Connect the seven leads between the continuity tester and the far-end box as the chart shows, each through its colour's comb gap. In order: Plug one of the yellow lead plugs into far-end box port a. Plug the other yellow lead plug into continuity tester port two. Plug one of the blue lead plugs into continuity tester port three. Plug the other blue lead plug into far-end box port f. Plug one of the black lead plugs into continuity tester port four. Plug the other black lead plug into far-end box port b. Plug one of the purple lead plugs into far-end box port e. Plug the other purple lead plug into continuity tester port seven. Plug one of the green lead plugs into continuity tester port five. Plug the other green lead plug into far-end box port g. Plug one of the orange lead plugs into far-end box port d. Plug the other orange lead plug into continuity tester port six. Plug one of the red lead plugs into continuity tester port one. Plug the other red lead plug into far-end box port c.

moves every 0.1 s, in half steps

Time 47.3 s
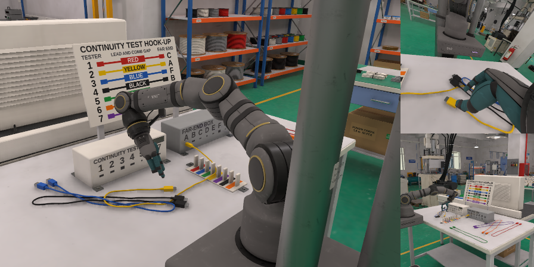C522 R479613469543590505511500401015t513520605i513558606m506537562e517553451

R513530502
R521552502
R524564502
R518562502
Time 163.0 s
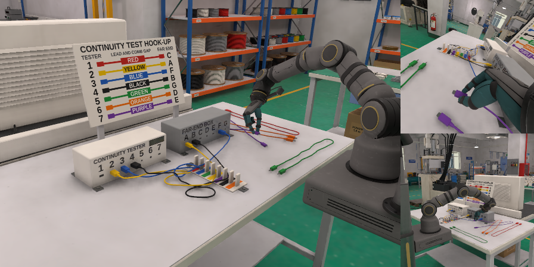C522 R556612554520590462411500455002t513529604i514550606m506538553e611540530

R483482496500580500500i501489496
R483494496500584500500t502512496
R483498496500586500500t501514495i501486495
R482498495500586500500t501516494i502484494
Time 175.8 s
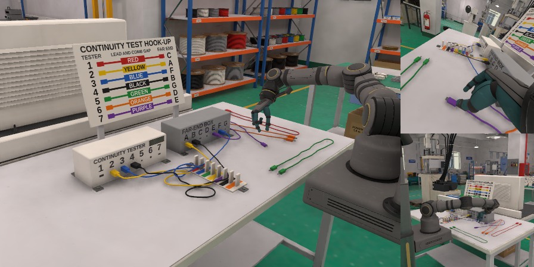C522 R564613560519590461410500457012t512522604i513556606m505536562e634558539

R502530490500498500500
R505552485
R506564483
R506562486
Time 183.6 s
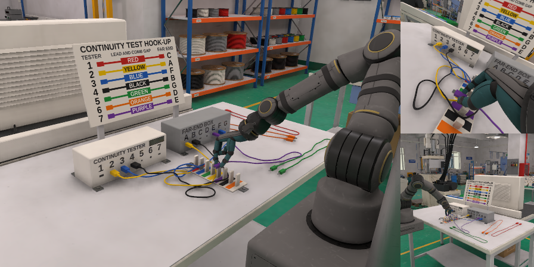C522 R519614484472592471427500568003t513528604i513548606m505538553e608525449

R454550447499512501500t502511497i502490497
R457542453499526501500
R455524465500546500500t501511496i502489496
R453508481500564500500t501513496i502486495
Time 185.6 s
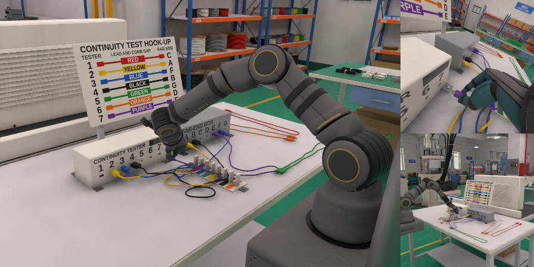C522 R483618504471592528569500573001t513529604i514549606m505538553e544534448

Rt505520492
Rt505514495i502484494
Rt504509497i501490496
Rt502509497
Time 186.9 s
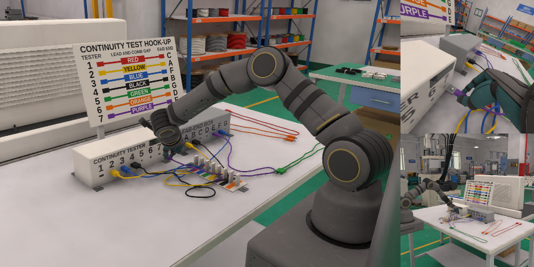C522 R481619505469590529567499575002t516529604i513549606m505538553e543536448

R479500519507486505500
R482500516
R488498514
R491500511501498501500
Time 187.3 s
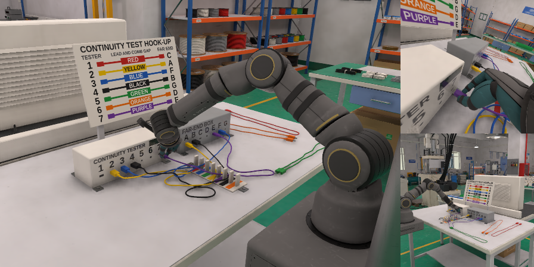C522 R478619508464589530561498579002t515529604i513549606m505538553e542537448

hold
hold
Rt501510497i502487496
Rt501512496i502485494
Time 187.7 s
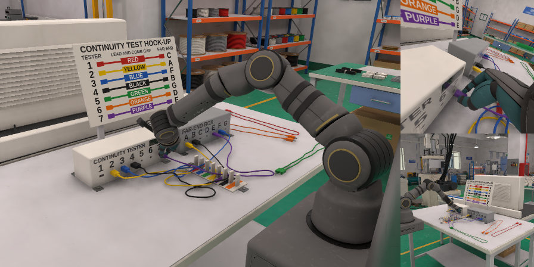C522 R477619509464588530561498579002t514529604i513549606m505538553e542537449

Rt501514495i503483493
Rt502516494i504481492
Rt502518493i504480491
R501498499t502520492i504478490
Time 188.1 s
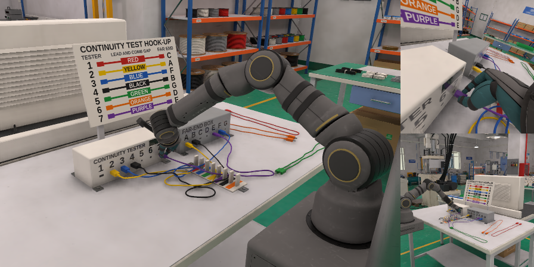C522 R477619509464588530561498579002t513529604i513549606m505538553e542537449

R506498495
R512498489
R516500488t502514495i502484494
R515500489t502509497i501490496
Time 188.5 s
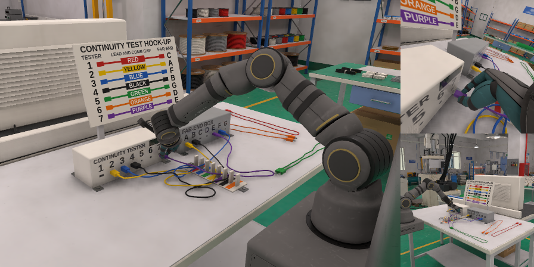C522 R478619508464588530561498579002t513529604i514548606m505538553e543536448

R510500493
Rt501509497
hold
hold
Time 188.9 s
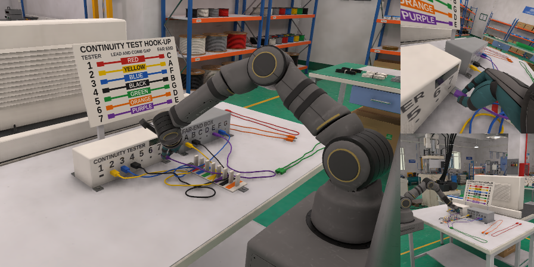C522 R480619507464588530561498579003t514528604i514549606m505538553e543535448

hold
R497500506500508503500
R492500510500514506500
R490500512500514506500
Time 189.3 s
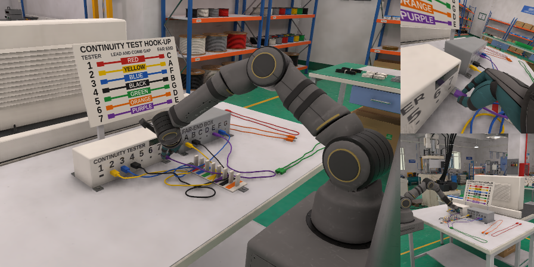C522 R479619507464588531562498578003t514528604i514549606m505538553e543536448

R488500511
R490498509
R491500508
hold
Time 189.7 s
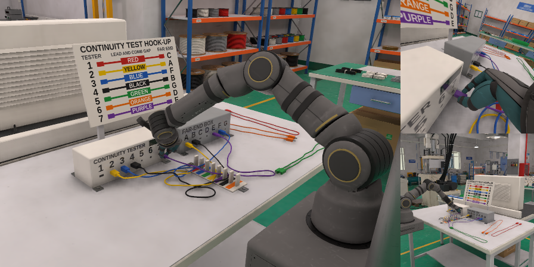C522 R478619509464587532566500575003t513528604i514549606m505538553e541538449

hold
Rt502511497i502487496
Rt502513496i502485495
Rt503516495i503483493
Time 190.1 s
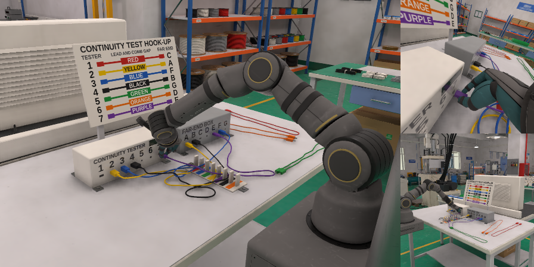C522 R477619509464587532566500575002t513529604i514549606m505538553e541538449

Rt503517494i503480492
Rt504519493i503478490
Rt504519492i500477489
R500500500t505520492
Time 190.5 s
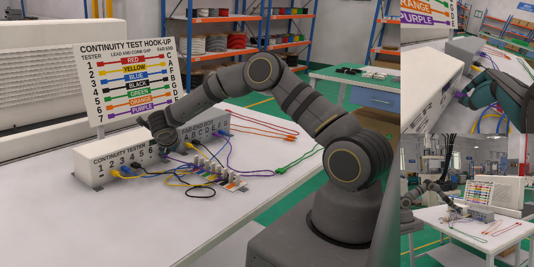C522 R477619509464587532566500575002t512529604i513548606m505538553e541538449

R506500497t505514495i503484494
R510498493t505516494i502482492
R515498489t505518493i502480491
R516498488t503512496i498485494
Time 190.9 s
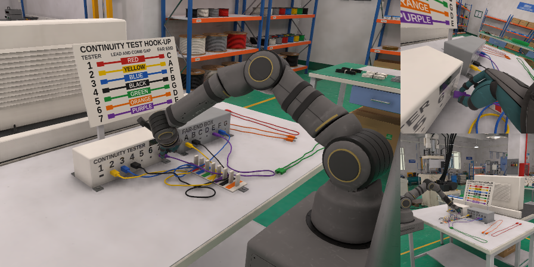C522 R478619508464587532566500575001t512529604i520547606m505538553e542537448

Rt505509497i495489495
Ri498489496
Ri501490496
R501500499t501510497
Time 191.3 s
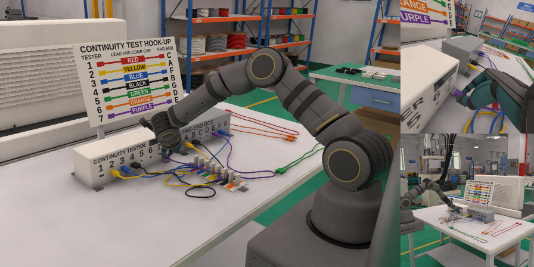C522 R480619507464587532566500575003t516528604i513548606m505538553e542536448

hold
hold
hold
hold
hold
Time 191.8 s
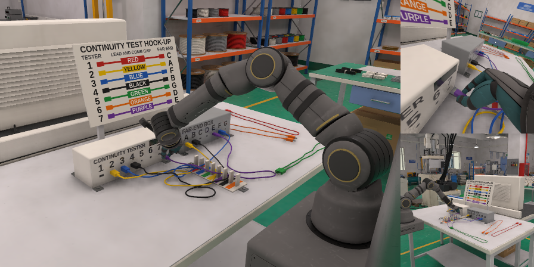C522 R480619507464587532566500575003t516528604i513548606m505538553e542536448

R498498504503490500500t499510497
R495498507504480499500
R494498511506476500500
R491498511503480500500
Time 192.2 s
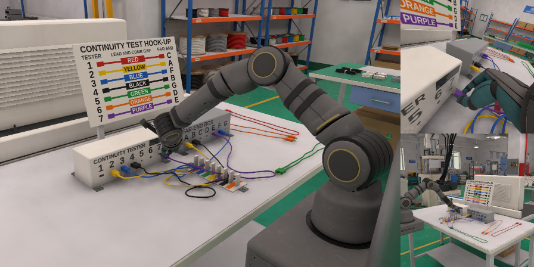C522 R479619508461587531559498581003t514528604i513548606m505538553e543535448

R491500511
R491500511
R494500508
hold
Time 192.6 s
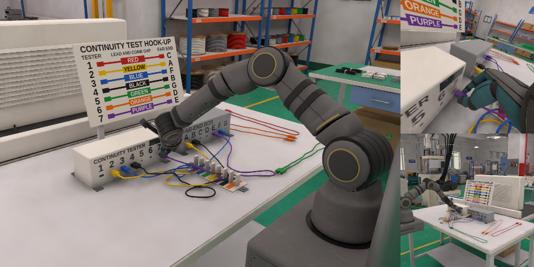C522 R478619509460587530556498583003t514528604i513549606m505538553e543535448

hold
Rt501511496i502489496
Rt501513496i502486495
Rt502515495i503484494
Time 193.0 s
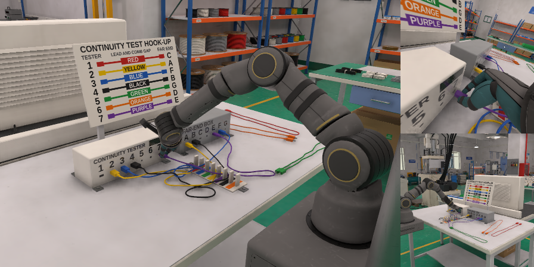C522 R477619509460587530556498583003t513528604i513549606m505538553e543535448

R499500493t502518493i503481492
R498500477t503520492i504479491
R495500459t503520492i502478490
R496500439t504520492
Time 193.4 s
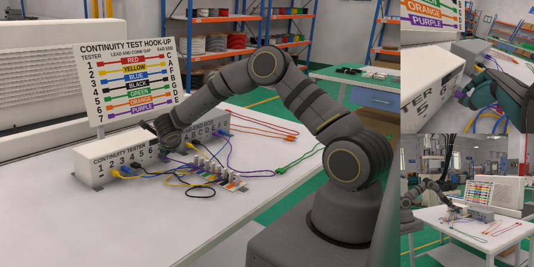C522 R477619505460587530556498583002t512529604i514548606m505538553e543535448

R495498426t504514495i502484494
R494498419t503509497i501490496
R494500419
R495500421
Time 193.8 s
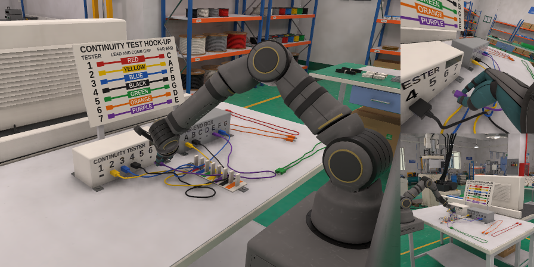C522 R476619495460586530556498583003t514528604i514549606m505538553e542532444

R497508429i501490497
R500520441500500500500
R502530460
R505534476
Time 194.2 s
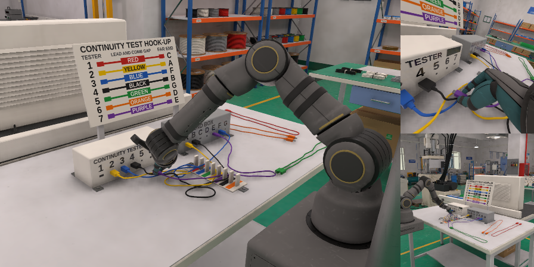C522 R476622484460586530556498583003t514528604i513549606m505538553e540531441

R505528490
hold
R501510499
hold
